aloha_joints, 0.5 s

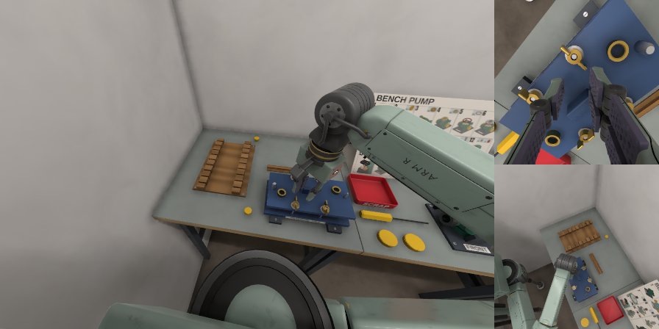R joints 91 104 -64 133 -62 99 -86, 513 -105 132, 0 0 -100, 72 69 0, 27. Torso joints 590. Base. Camera 234 13 518, 66 11 -74, 16 -99 0
[1.581, 1.807, -1.116, 2.330, -1.084, 1.722, -1.498, 0.23, 0.590, 0.000, 0.000, 0.000]

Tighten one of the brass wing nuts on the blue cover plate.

[1.589, 1.799, -1.089, 2.401, -1.058, 1.714, -2.316, 0.23, 0.590, 0.000, 0.000, 0.000]
